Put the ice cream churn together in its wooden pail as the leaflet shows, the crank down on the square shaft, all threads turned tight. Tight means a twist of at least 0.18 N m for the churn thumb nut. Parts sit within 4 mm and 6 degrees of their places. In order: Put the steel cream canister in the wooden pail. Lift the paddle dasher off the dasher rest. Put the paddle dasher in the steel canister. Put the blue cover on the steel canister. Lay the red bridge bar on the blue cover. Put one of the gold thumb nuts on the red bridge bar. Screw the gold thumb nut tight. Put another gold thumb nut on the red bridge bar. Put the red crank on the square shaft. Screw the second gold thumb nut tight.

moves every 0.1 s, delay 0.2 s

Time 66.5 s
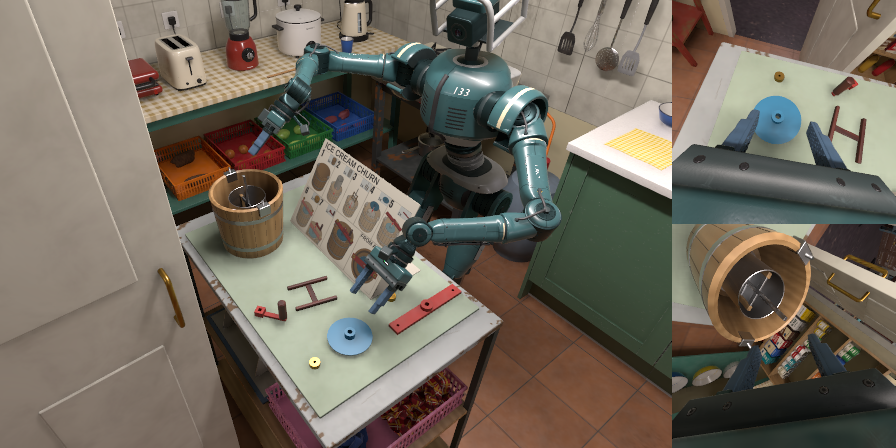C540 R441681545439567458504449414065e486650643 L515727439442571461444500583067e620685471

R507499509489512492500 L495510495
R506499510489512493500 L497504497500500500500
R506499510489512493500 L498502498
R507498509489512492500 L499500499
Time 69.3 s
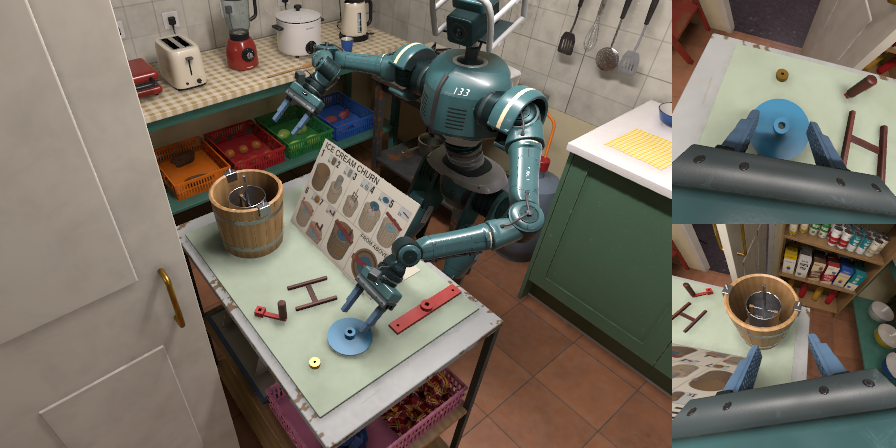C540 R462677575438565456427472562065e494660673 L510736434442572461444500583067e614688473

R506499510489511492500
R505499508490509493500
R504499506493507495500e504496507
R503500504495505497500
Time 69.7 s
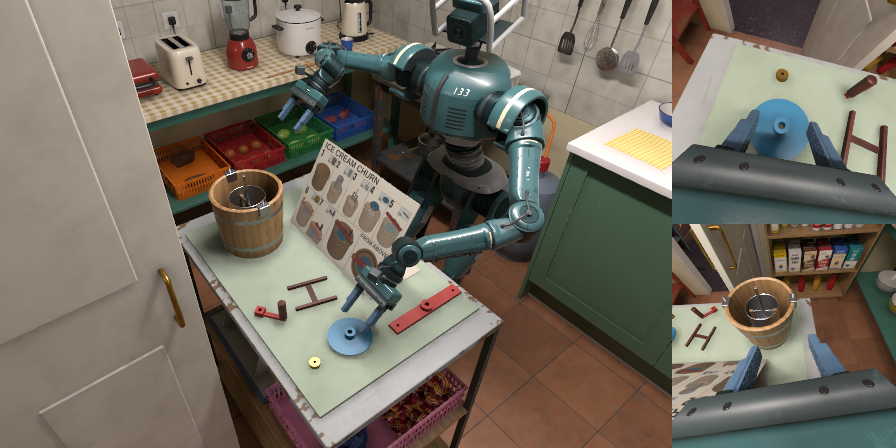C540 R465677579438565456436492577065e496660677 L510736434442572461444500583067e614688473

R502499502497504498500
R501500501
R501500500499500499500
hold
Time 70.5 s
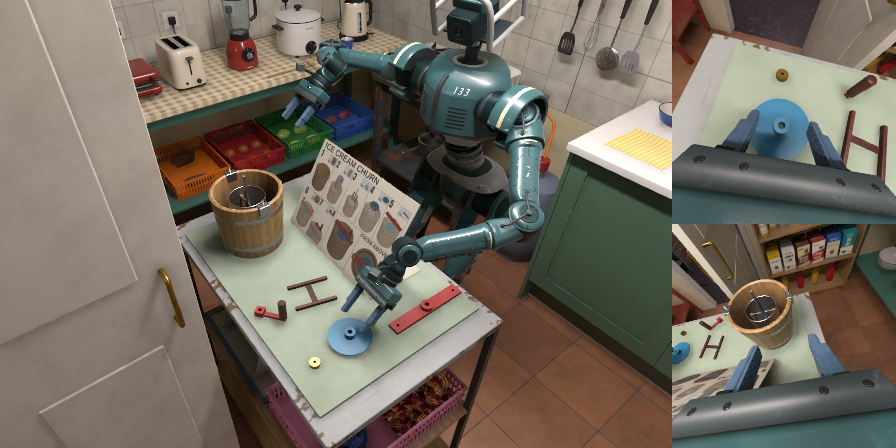C540 R466676581438565455442501581065e497659678 L510736434442572461444500583067e614688473

L498510500499500500490
L497517499
L496521498499500499494
L495520497
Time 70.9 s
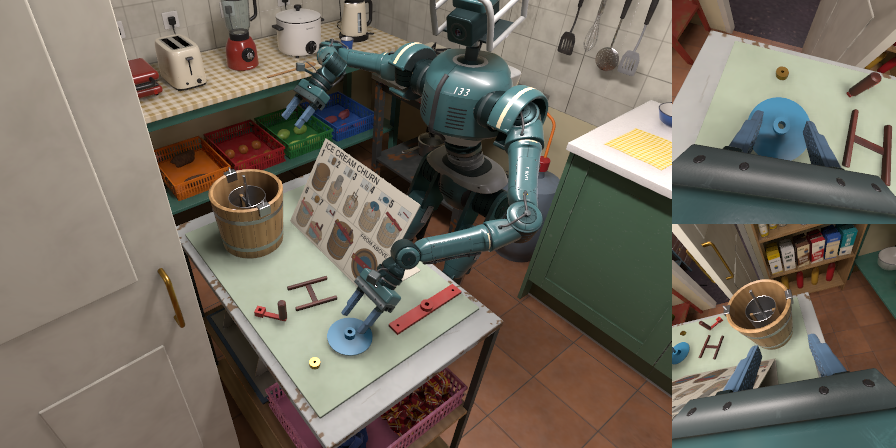C540 R466676581438565455442501581065e497659678 L510739434442572461444501583057e613689474

L496516498500500500497
L498511498
L498507499
hold
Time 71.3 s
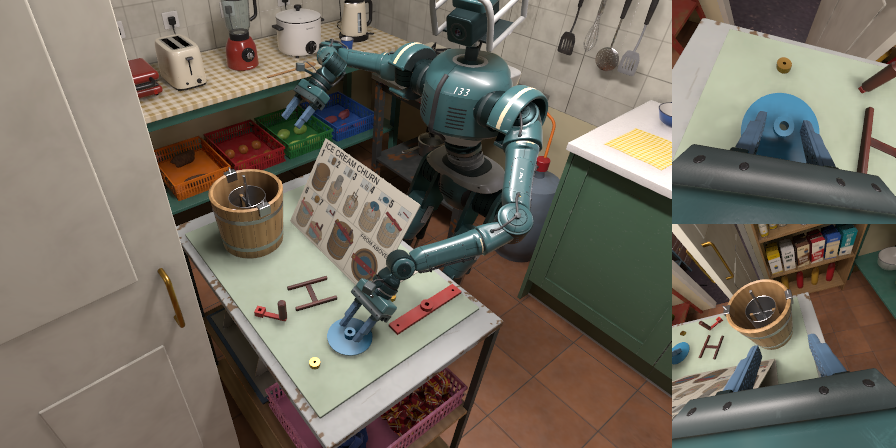C540 R466676581438565456442501581065e497659678 L508747433443572461445501583048e609692476

hold
L500500500500500500460
L500500500500500500460
L500500500500500500461
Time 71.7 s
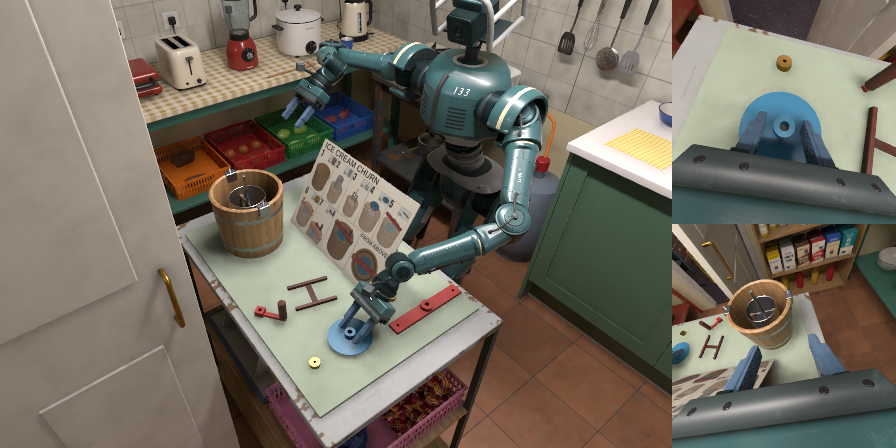C540 R466676581438565455442501581065e497659678 L507748433443572461445502583044e608692477

hold
hold
hold
hold
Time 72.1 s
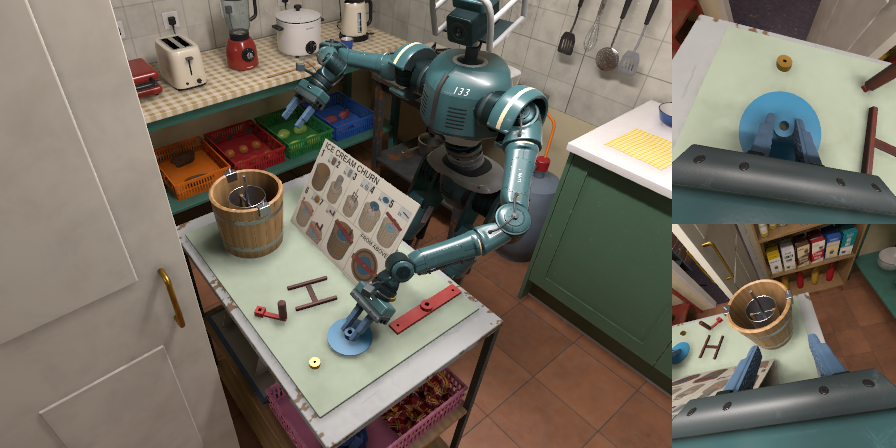C540 R466676581438565455442501581065e497659678 L507748433443572461445502583025e608692477

hold
L500496500
L500491500
L500483499
L500475500
L500467502
L500461506500499500500
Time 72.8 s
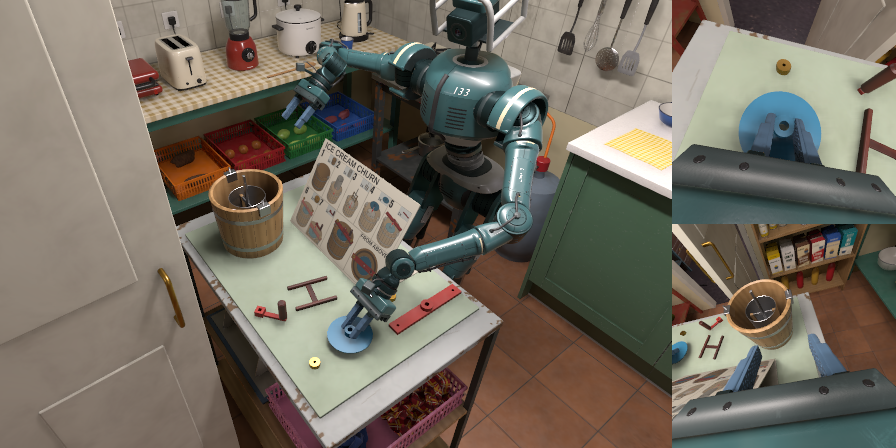C540 R466676581438565455442501581065e497659678 L507744433443572461445502583025e609691476

L501459513500498500500
L500459520500498500500
L501463528500498499500
L500466535500498500500
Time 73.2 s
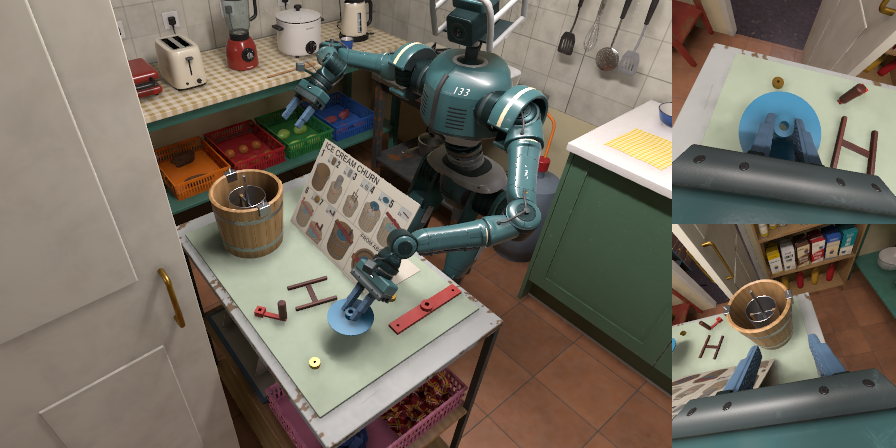C540 R466676581438565455442501581065e497659678 L508726437443572459443501582025e612685472

L501468538500498500500
L501468539500498500500
L500468540500498500500
L500469540501498499500e486489500
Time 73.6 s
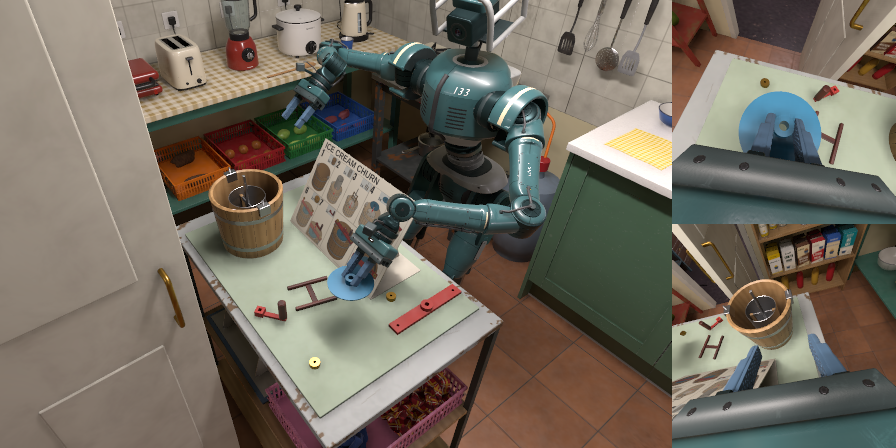C540 R466676581438565455442501581065e497659678 L508711452445572457440502580025e612682471

L500469540501498499500
L500469539500498500500
L500472536500498500500
L500477530
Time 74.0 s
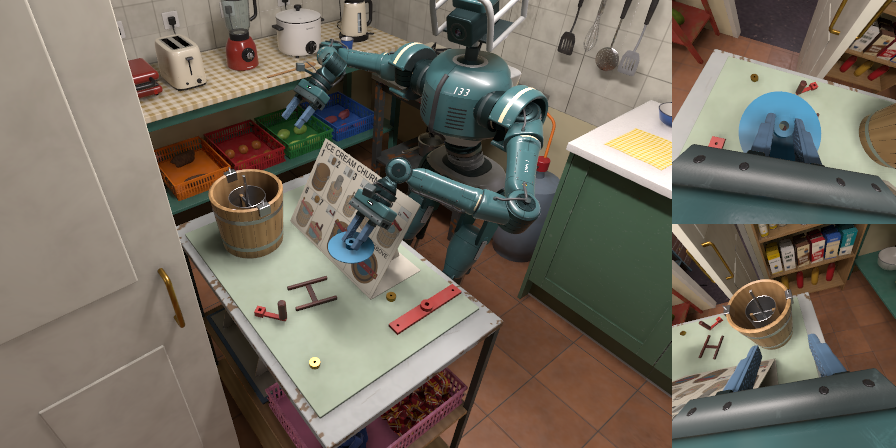C540 R466676581438565456442501581065e497659678 L508699467446572456438501578025e607678471

L500484522
L500490513500499500500
L500495506
hold
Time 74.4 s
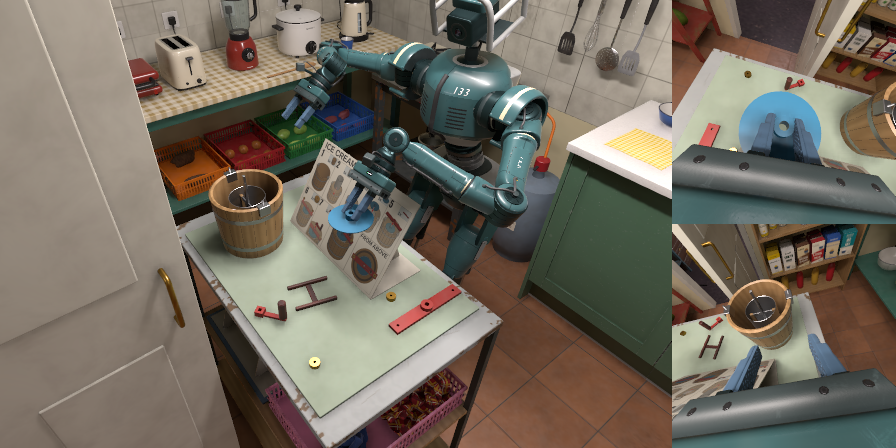C540 R466676581438565455442501581065e497659678 L508688481447572455436501577025e599674473

hold
hold
B500498500
B500495501
B499491502
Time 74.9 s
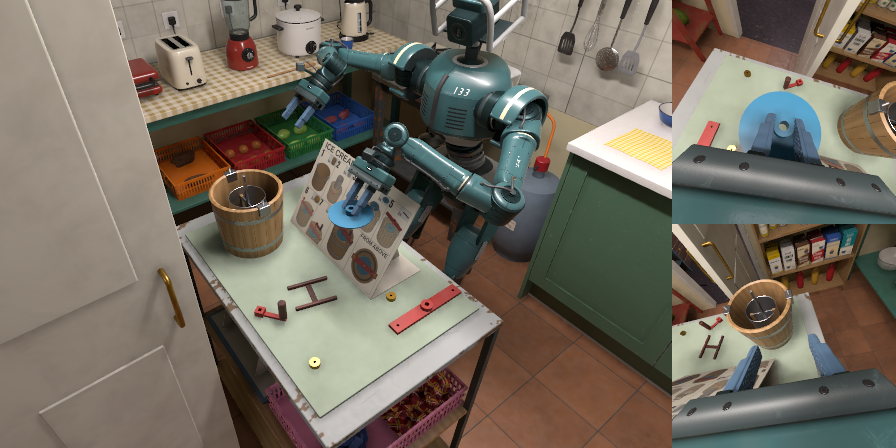C540 R466676581438565455442500581065e497659678 L508687482447572455436501577025e598674474

B499487503
B499484504
B499480505
B499477506
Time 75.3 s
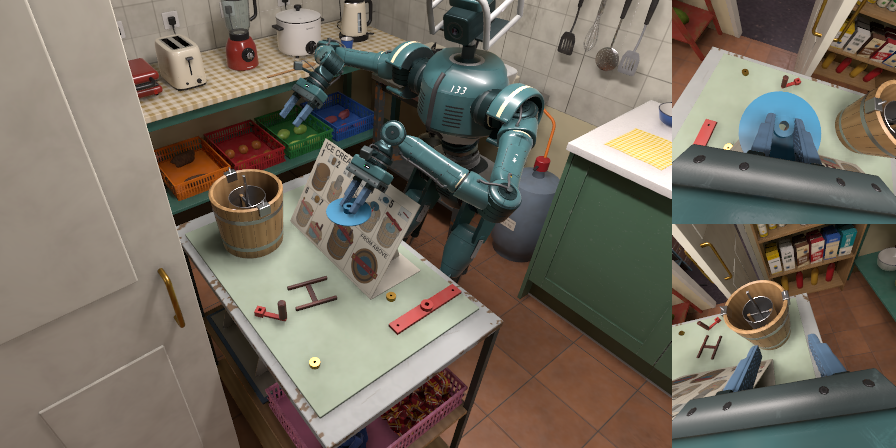C540 R464676584438565455441500581065e495659681 L506687485448572454435501576025e597674477

B499474506
B499472506
B498470507
B498468508
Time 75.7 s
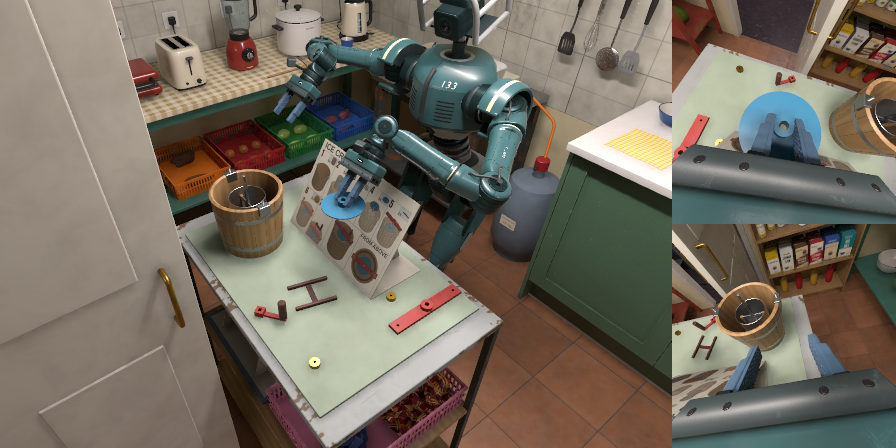C540 R458676590439565454440500580065e488659687 L503687492448572453434501575025e594674485

B498465508
B499464508
B499463509
B498462509
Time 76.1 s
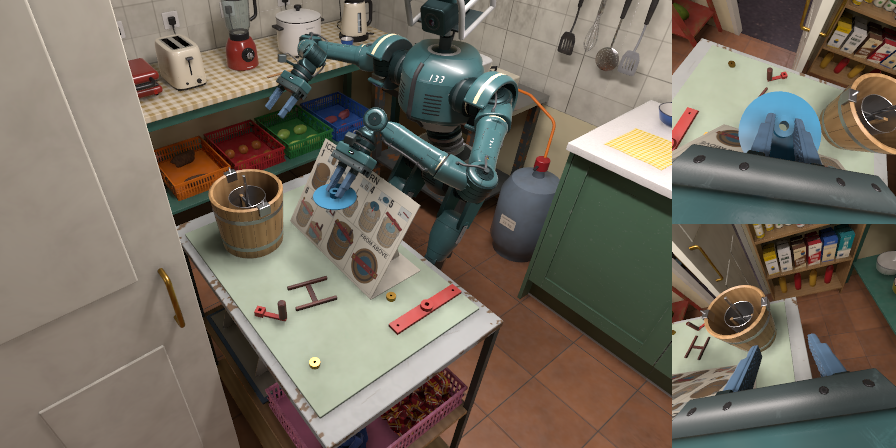C540 R450676600440565452438501578065e476659699 L496687504450572452432501573025e587674500

B498462509
B498462509
B498462509
B498463509
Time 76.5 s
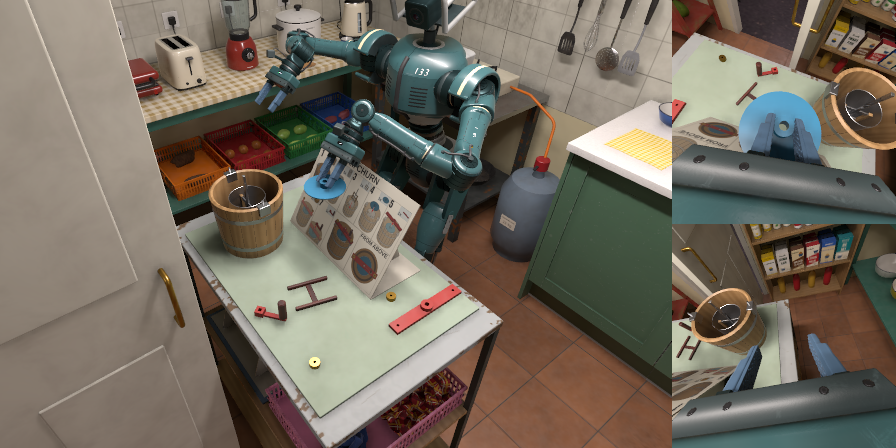C540 R440676610442565451436501577065e464659709 L490687515451572451430501571025e581674513

B499464509
B499466508
B498468508
B498469507
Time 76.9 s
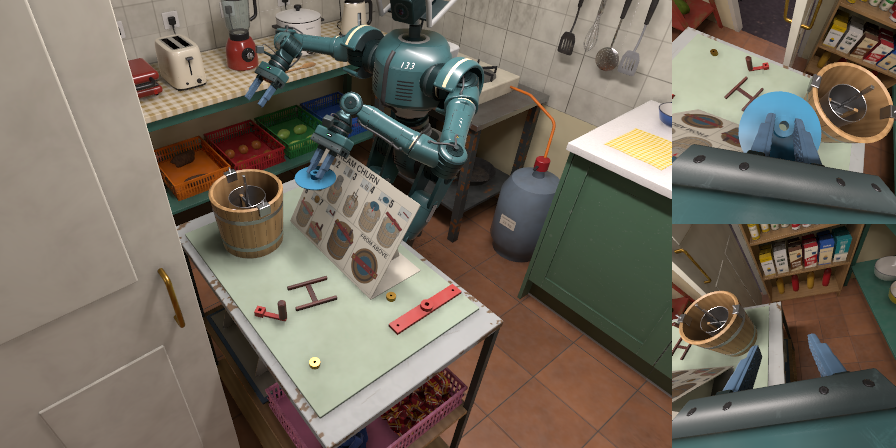C540 R432676618443565449434501575065e455659717 L484687524452572449428501569025e576674523

B498471507
B499474506
B499478505
B499481504
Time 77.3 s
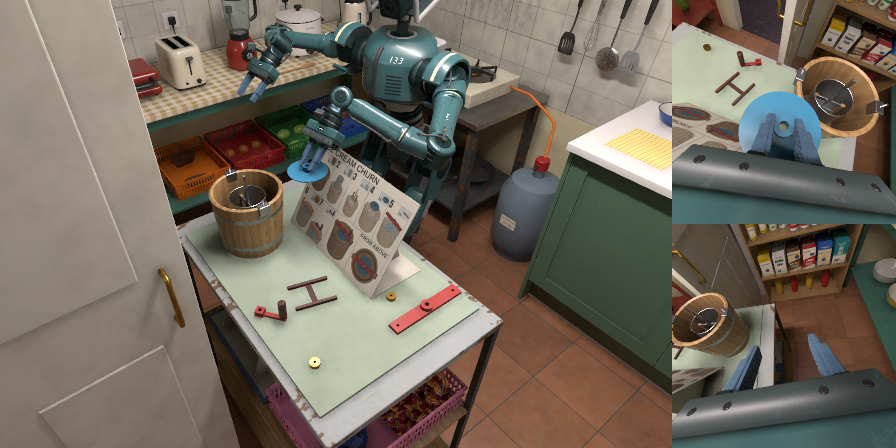C540 R425676625444565448432501574065e445659725 L479687533454572448427501568025e570674534

B499484504
B499487503
B500491502
B500494502
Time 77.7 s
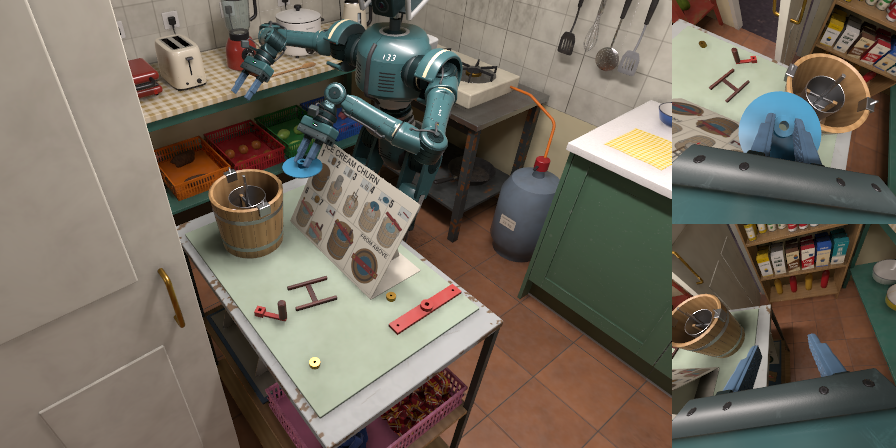C540 R420676630445565447431501573065e438659730 L475687538454572448426501567025e566674541

hold
hold
hold
hold
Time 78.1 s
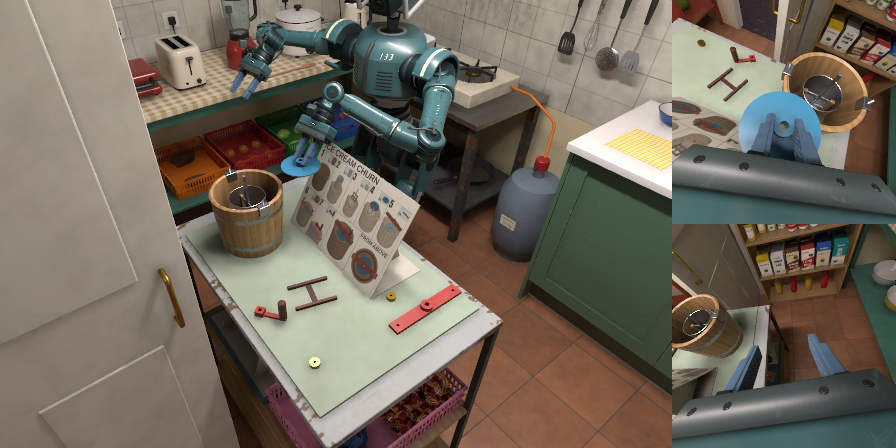C540 R419676631445565447431501572065e436659732 L474687539454572448425501567025e565674543

hold
L496499503500499500500
L491498507
L482497511500498500500
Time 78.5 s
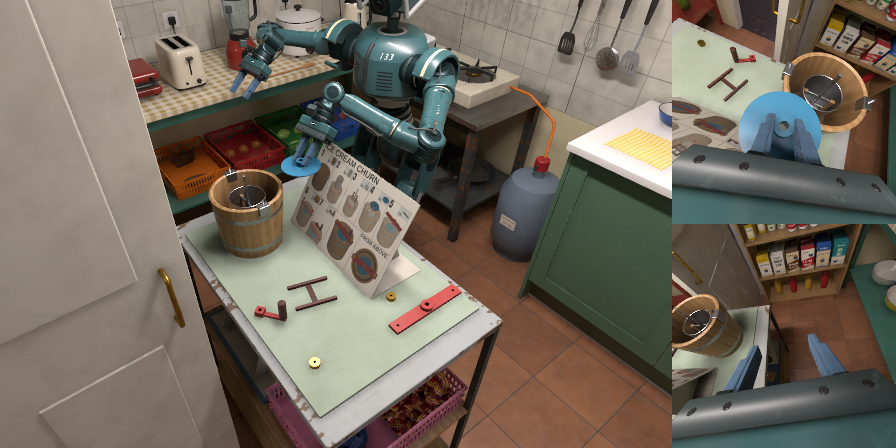C540 R419676631445565447431501572065e436659732 L474687539455572448425501566025e565674543

L474497513501496500500
L464499515501495500500e462488514
L459499515500495500500e459481517
L463500512500495500500
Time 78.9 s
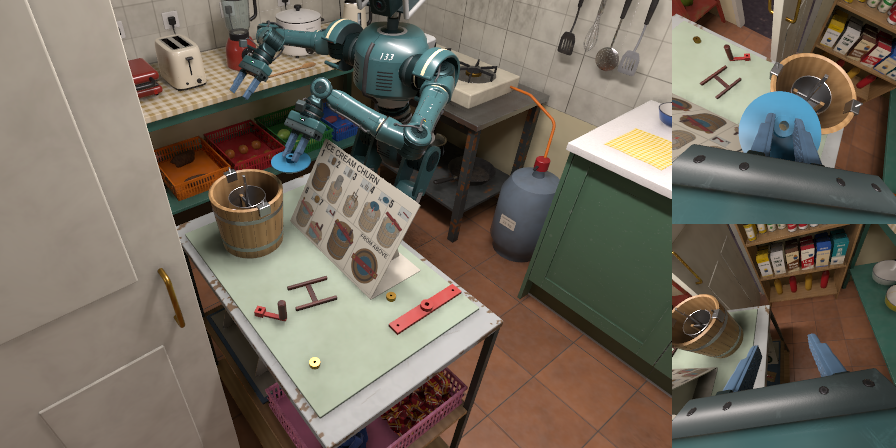C540 R419676631445565447431500572065e436659731 L465686544457573446422501563025e556673546

L471500509501496501500
L480500505
L487500503500499500500
L493500502
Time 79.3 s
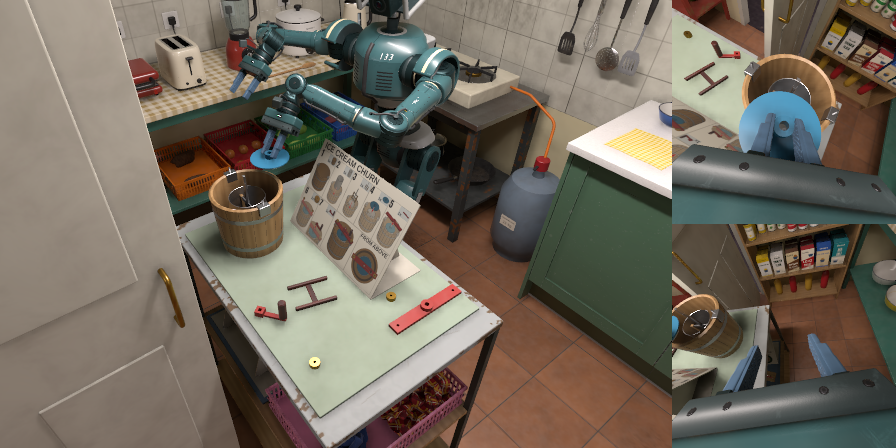C540 R419676631445565447431500572065e436659731 L450686548461573444418500557025e540668554

L496500501
L498500501
hold
hold
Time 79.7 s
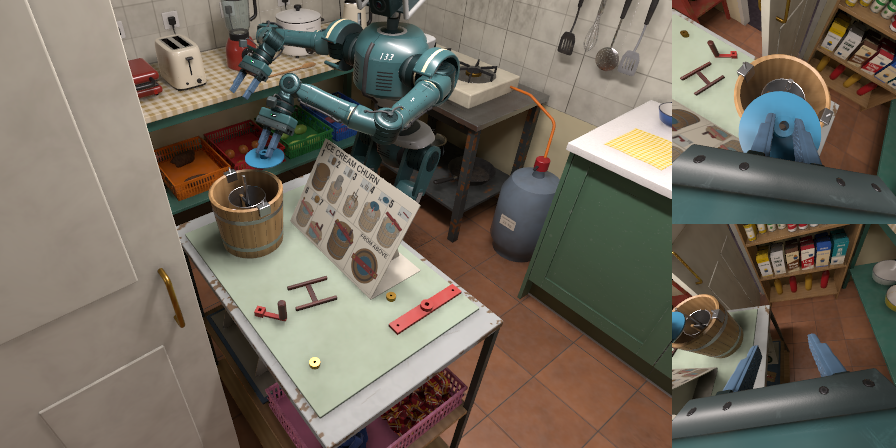C540 R419676631445565447431501572065e436659731 L447687549461573443418500557025e536667557

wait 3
L499500500
hold
L500499500
hold
hold
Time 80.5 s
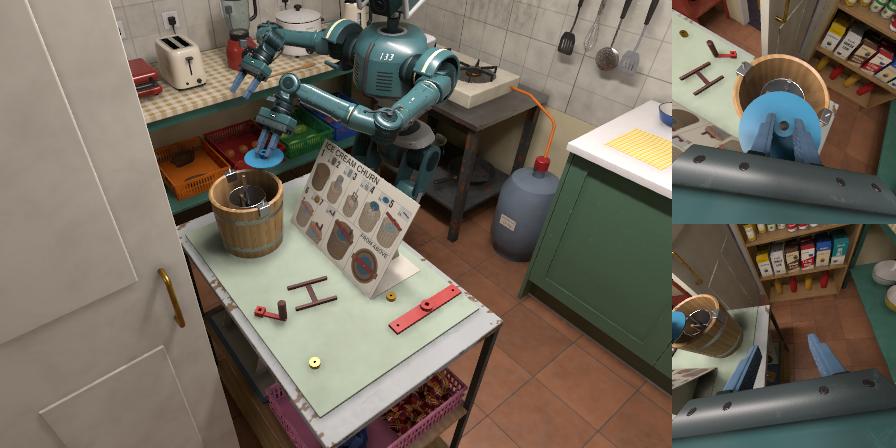C540 R419676631445565447431501572065e436659732 L447686549461573443418500557025e536667557

L500500500
L499500499
L498500497
L495500493500499500500
L492500488
L488500484499500501500
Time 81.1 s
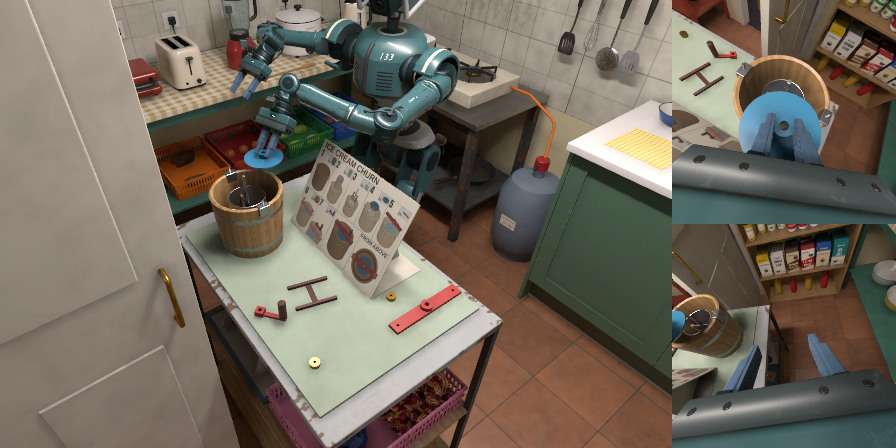C540 R419676631445565447431501572065e436659732 L446686548461573443418500557025e536667557

L486500481499500501500
L485500479
L485500479499500501500
L486500481
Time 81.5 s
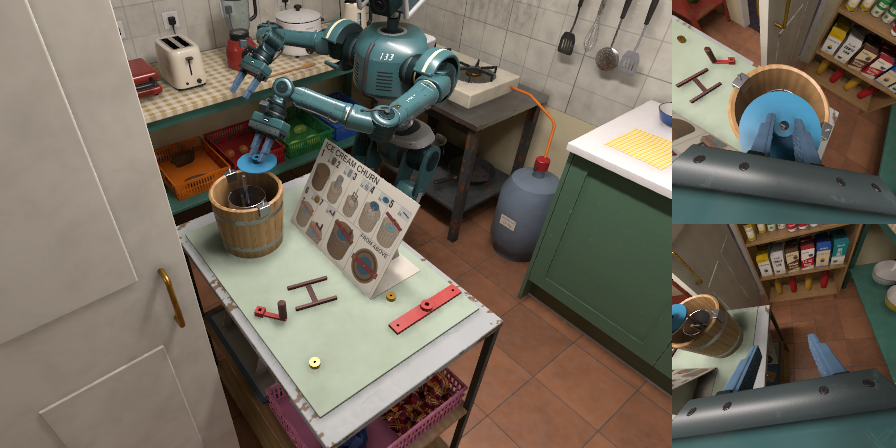C540 R419676631445565447431500572065e436659732 L442687541462572443417500556025e534665559

L489500484
L492500489
L494500493499499500500
L496500496
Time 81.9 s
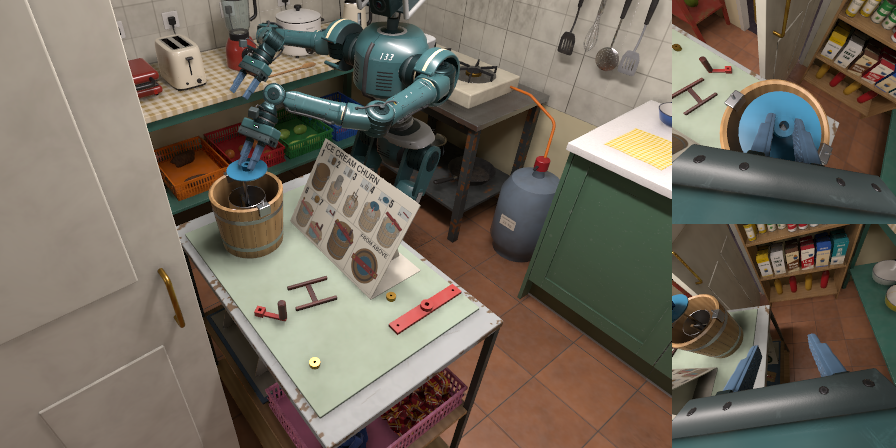C540 R419676631445565447431500572065e436659731 L436687533461572442417500556025e530663562

L498500498
hold
L500500499
hold
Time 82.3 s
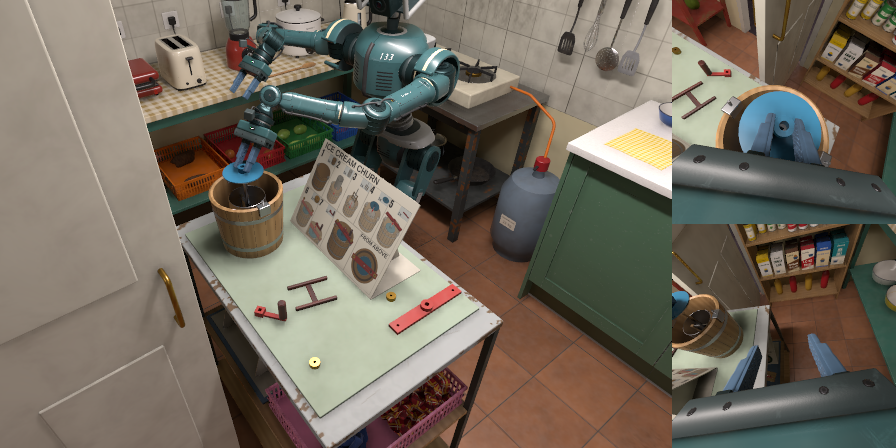C540 R419676631445565447431501572065e436659731 L434687530462571441417501555025e528662564

hold
hold
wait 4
L500502500
L500504500500500501500
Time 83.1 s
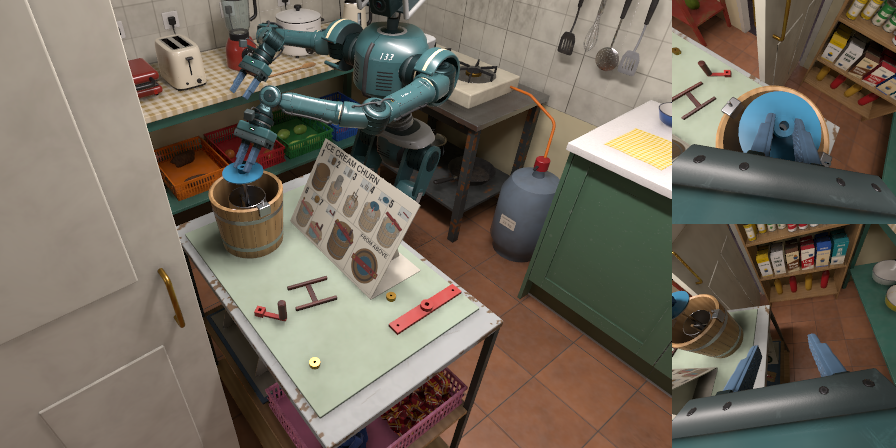C540 R419676631445565447431501572065e436659732 L434687530462571441417501555025e528662564

L500506500
L500506500
L500505500
L500505500
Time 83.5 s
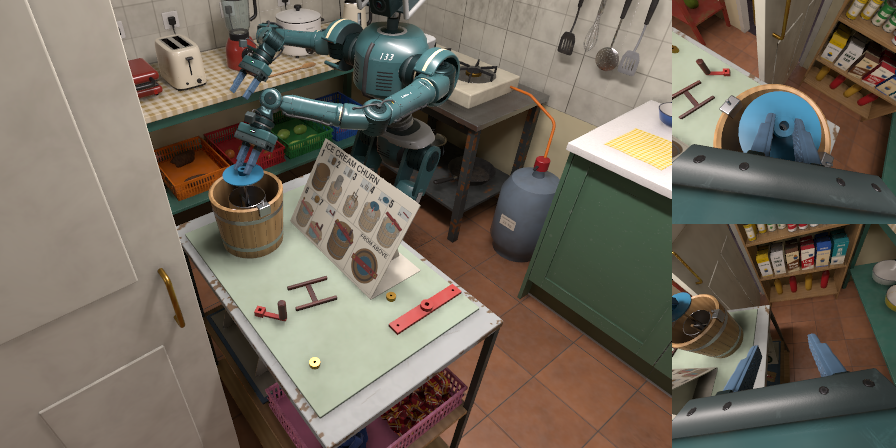C540 R419676631445565447431501572065e436659732 L434689530461571441417500555025e529664563

L500505500
L500505500
L500505500
L501505500
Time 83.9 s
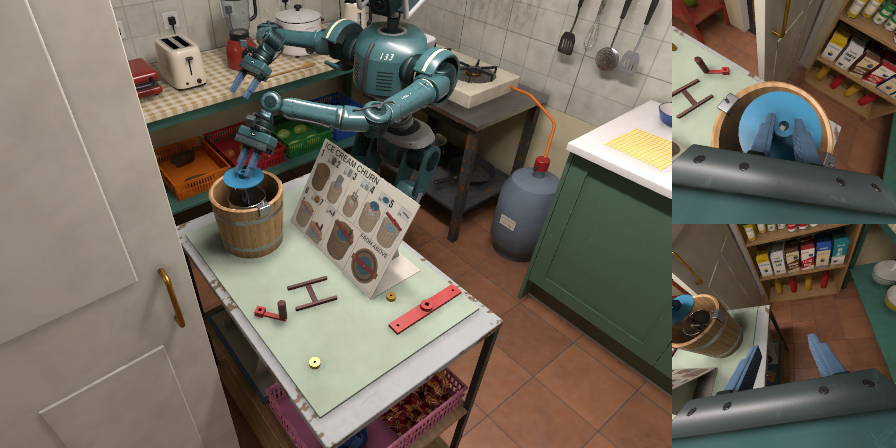C540 R419676631445565447431501572065e436659732 L434691530461571441417500555025e529665563

L501506500
L500506500
L499505501
L500505501
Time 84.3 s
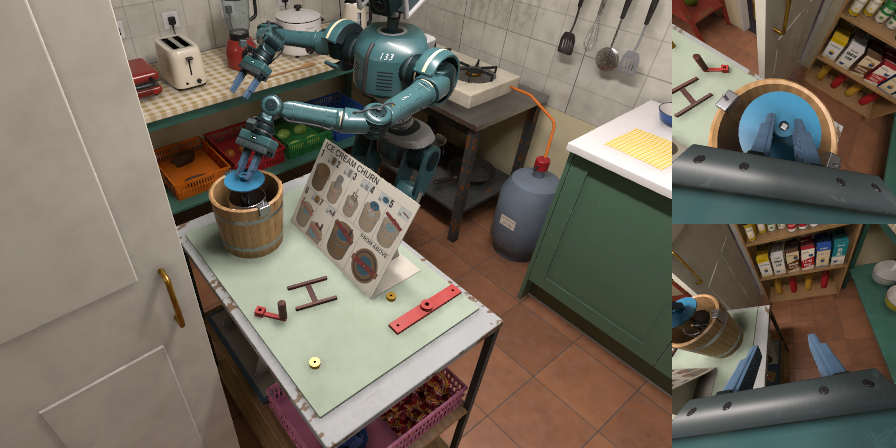C540 R419676631445565447431501572065e436659732 L434694530461571441417500555025e529666563

L500505500
L500505500
L500505500
L500506500
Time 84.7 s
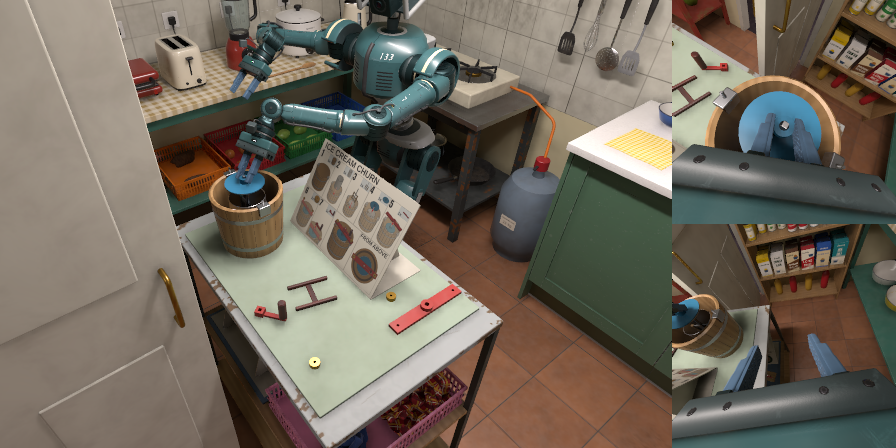C540 R419676631445565447431501572065e436659732 L434696530461571441417500555025e529667563

L500506500
L500505500
L500505500
L500505500
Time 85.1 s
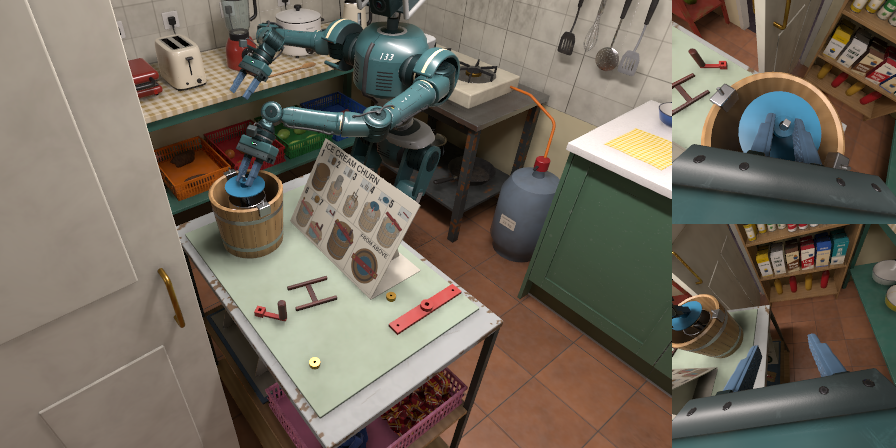C540 R419676631445565447431501572065e436659732 L434699530461571441417500555025e530669563

L500505500
L500505501e501499499
L501506501e501498498
L501505500501501500500e500499498
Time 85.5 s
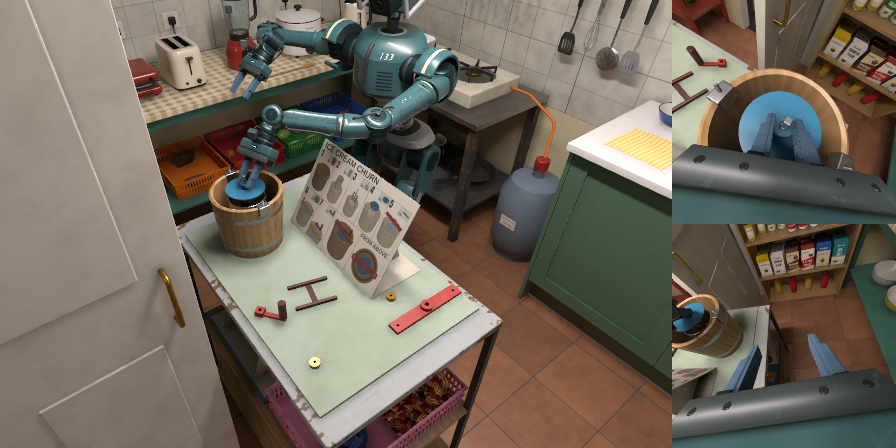C540 R419676631445565447431501572065e436659732 L434701530461571441417500555025e530670564

L500505500e500500499
L500506500500500500500
L500505500
L500505500
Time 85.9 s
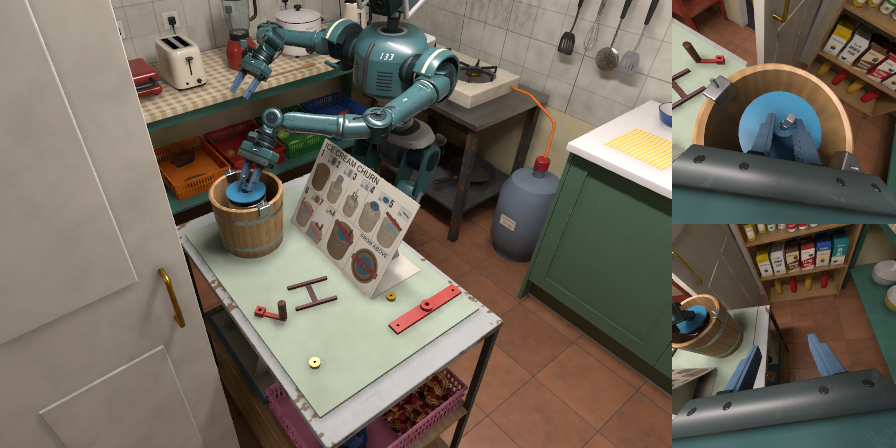C540 R419676631445565447431501572065e436659732 L434704530461571442417500556025e530669563

L500505500
L500506500
L500506500
L500505500
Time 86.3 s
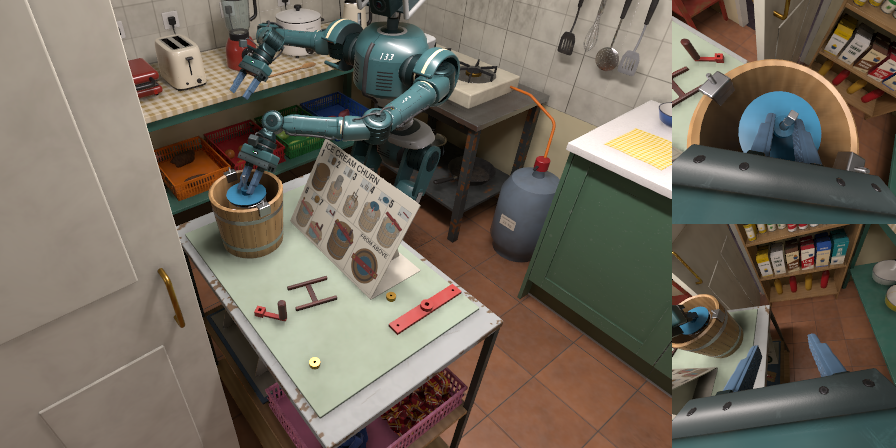C540 R419676631445565447431501572065e436659732 L434706530461571442417500556025e530670563

L500504500
L500503500
hold
hold
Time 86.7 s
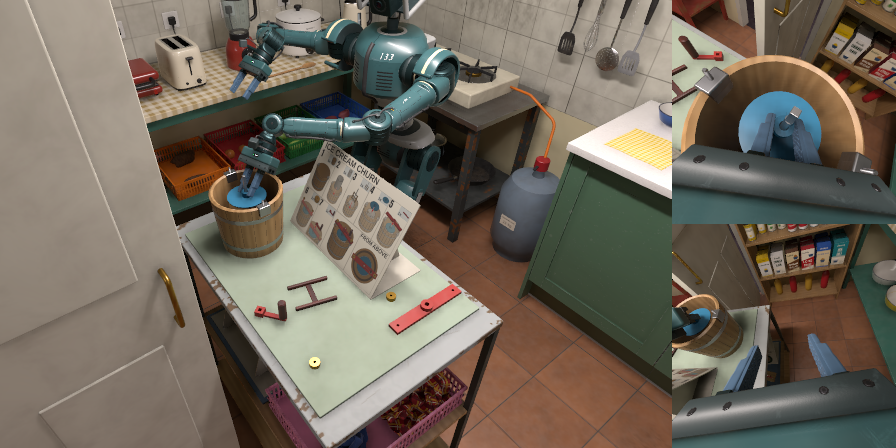C540 R419676631445565447431501572065e436659732 L434708530461571441417500556025e530671563

L500502500501500500521
hold
hold
hold
hold
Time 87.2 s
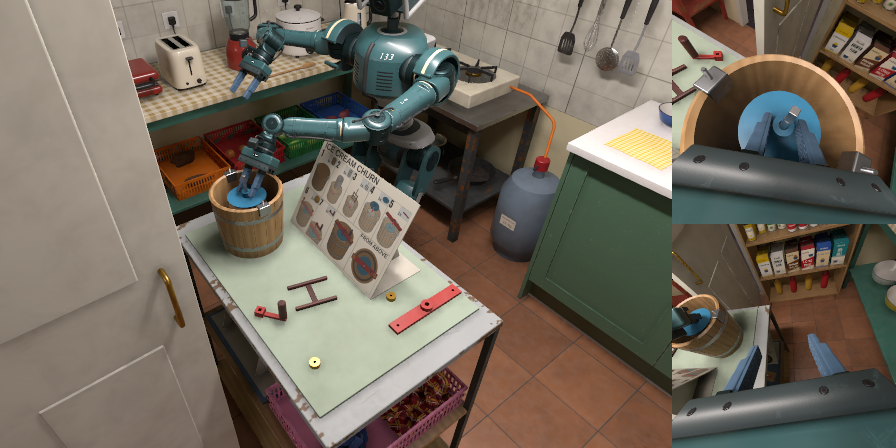C540 R419676631445565447431501572065e436659732 L434708530461571442417500556043e530671564

hold
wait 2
L500495499
L501487499
L500474499
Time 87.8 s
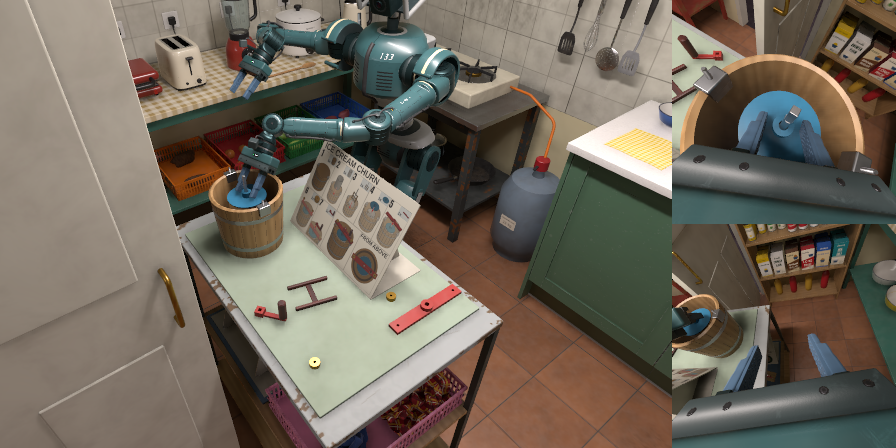C540 R419676631445565447431501572065e436659732 L434708530461571442417500556046e530671563

L501465498500500500504
L504457494500499500500
L508455488499498500508
L514457481499497500500
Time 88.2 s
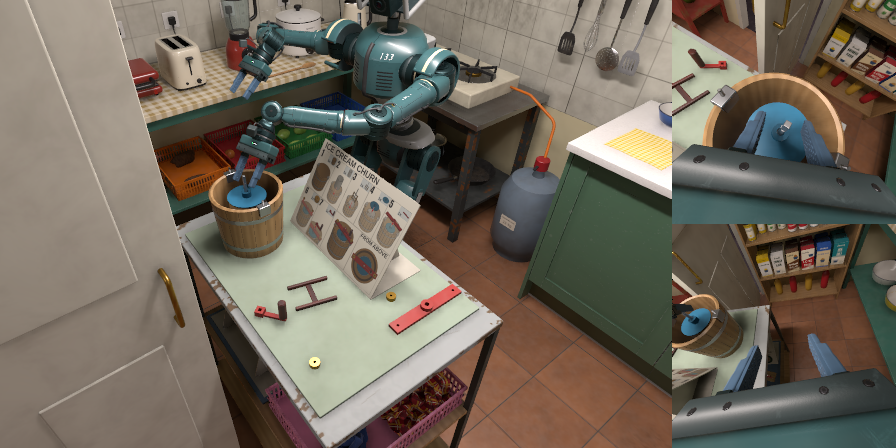C540 R419676631445565447431501572065e436659732 L435693529461571442417500555050e530664562

L521461476500497500506
L530469476500497501500
L538478479499496501500
L546487484499495500500
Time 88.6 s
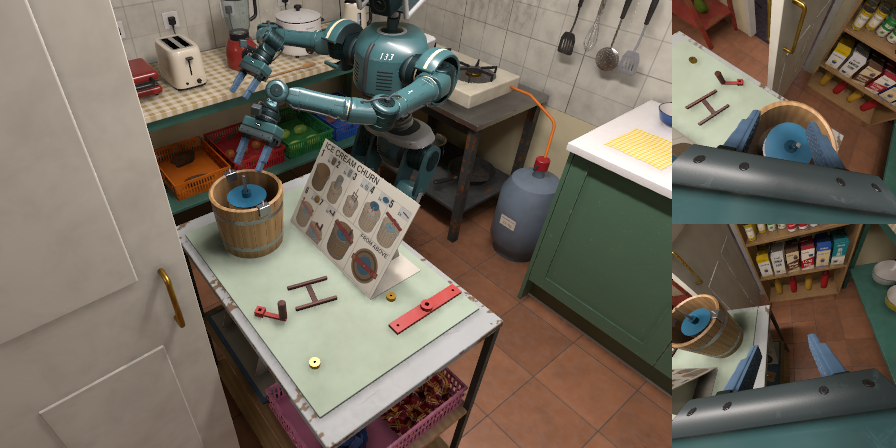C540 R419676631445565447431501572065e436659732 L444676520463571440414500551065e537656556

L550494489499496500500
L553499491499496500500
L554502492499496500500
L554504493500496500500
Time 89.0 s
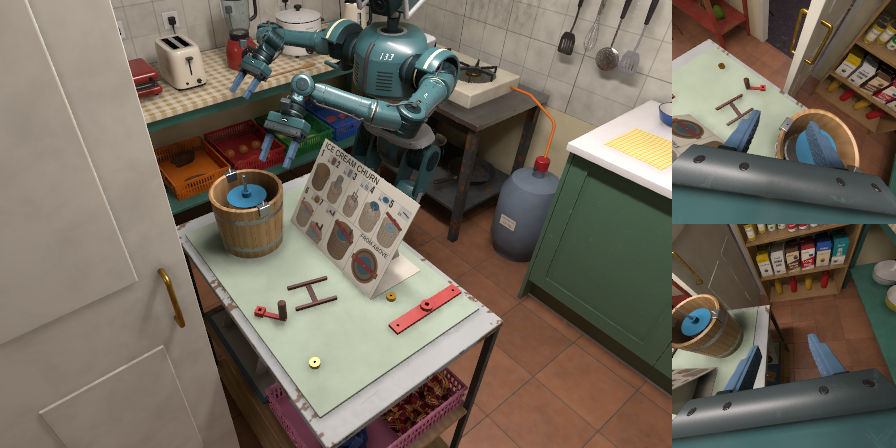C540 R419676631445565447431501572065e436659732 L463672515466569437412500547065e550657547

L554503493500496500500
L555503493500495499500
L555503494500495499500
L554503494500496500500
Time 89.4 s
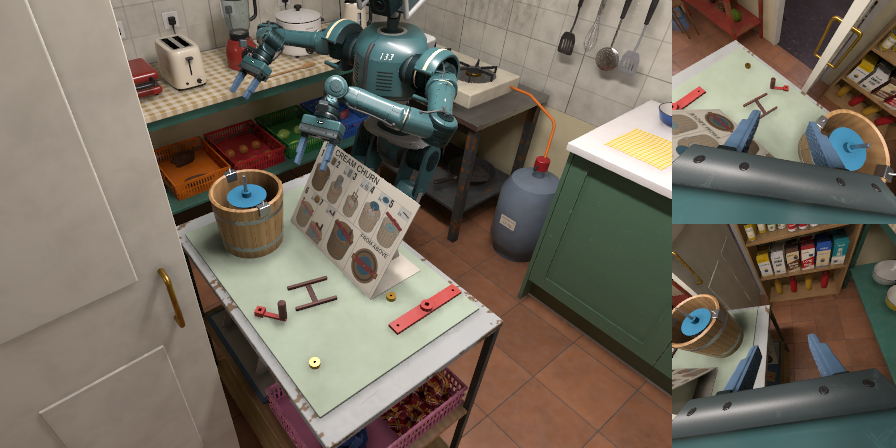C540 R419676631445565447431501572065e436659732 L490673512471569434409500541065e576660539

L555504493500496500500
L555503493499496500500
L554503493499496500500
L554503493500496500500
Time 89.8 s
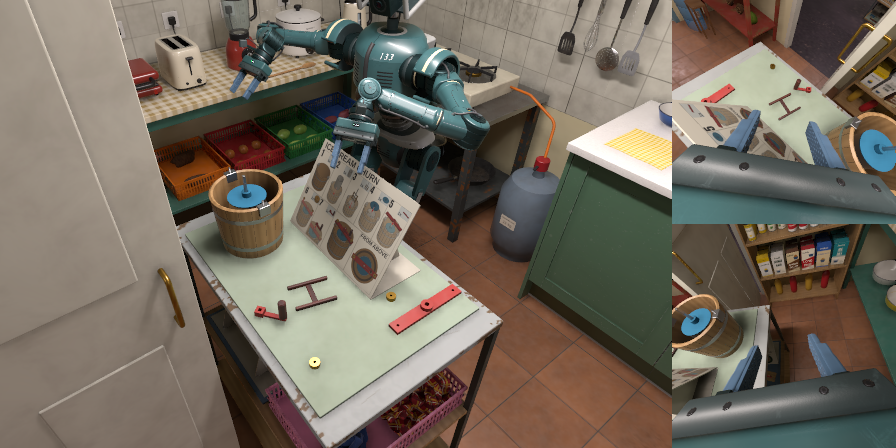C540 R419676631445565447431501572065e436659732 L511674509474568432407500536065e592661539

L554503494500496499500
L554503494500496499500
L553503493500496500500
L552505492499496500500
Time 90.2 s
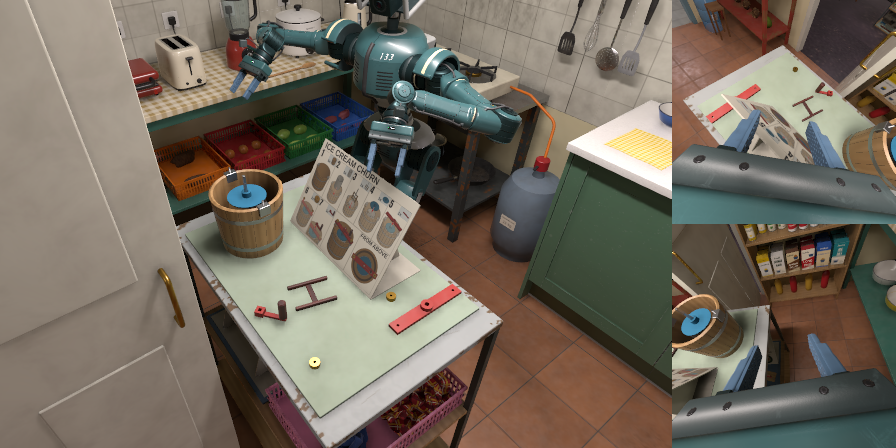C540 R419676631445565447431501572065e436659732 L538676506478568430404500530065e621660547

L549508491499496500500
L543517487500496500500
L536525483500496500500
L527534478500495500500
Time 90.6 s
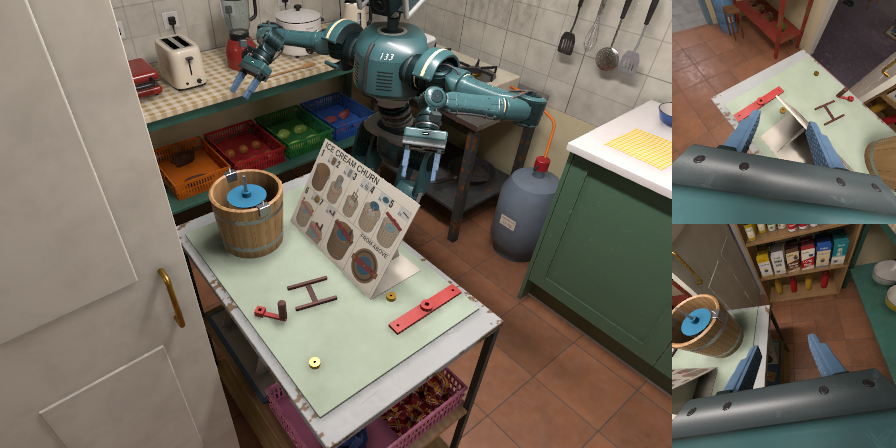C540 R419676631445565447431501572065e436659732 L557679503482567428403500525065e637656558

L520541476499495500500
L514545475499496500500
L512546475500496501500
L510546475500496501500
